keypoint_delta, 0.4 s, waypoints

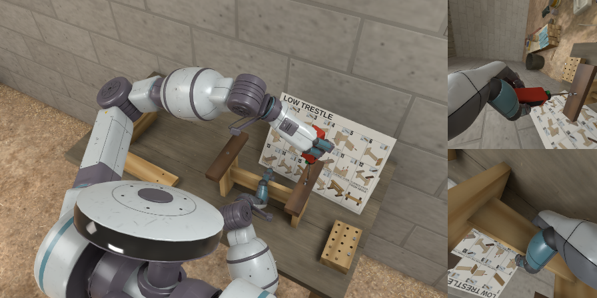R 112 1123 807, 44 -17 88, 7 99 15, 24, tips 22 29 150, 30 81 151, 6 66 151. L 212 810 697, 56 70 43, -62 1 79, 35, tips 24 -30 153, 32 -85 154, 7 -86 154. Base. Camera 1222, -3 77 64, 100 4 0

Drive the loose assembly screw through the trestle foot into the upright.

R500499500501516502499487498t504543486i500483496m500492497 L499504500510499488492499511t506450478i498534486m500517493
